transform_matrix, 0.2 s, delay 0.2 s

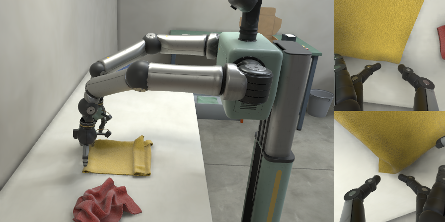R 660 -174 857, 7 -5 -100, 55 83 0, 40, tips 0 -30 145, 23 103 129, 0 28 146, -23 102 129. L 658 44 851, 9 2 -100, -17 99 0, 38, tips 0 29 145, 23 -101 131, 0 -27 147, -23 -103 129. Base. Camera 344 1246 1625, -1 -91 -41, -100 -1 5
right matrix: -0.831 0.553 0.068 0.660 0.550 0.833 -0.050 -0.174 -0.084 -0.004 -0.996 0.857; gripper: 0.040; thumb: 0.000 -0.030 0.145; index: 0.023 0.103 0.129; middle: 0.000 0.028 0.146; ring: -0.023 0.102 0.129
left matrix: -0.982 -0.169 0.086 0.658 -0.168 0.986 0.019 0.044 -0.088 0.004 -0.996 0.851; gripper: 0.038; thumb: 0.000 0.029 0.145; index: 0.023 -0.101 0.131; middle: 0.000 -0.027 0.147; ring: -0.023 -0.103 0.129
base: 0.000 0.000 0.000

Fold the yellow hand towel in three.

right matrix: -0.831 0.551 0.069 0.661 0.550 0.834 -0.040 -0.173 -0.080 0.004 -0.997 0.855; gripper: 0.038; thumb: 0.000 -0.028 0.145; middle: 0.000 0.026 0.146; ring: -0.023 0.103 0.129
left matrix: -0.984 -0.151 0.096 0.658 -0.150 0.988 0.018 0.044 -0.097 0.004 -0.995 0.854; index: 0.023 -0.104 0.128
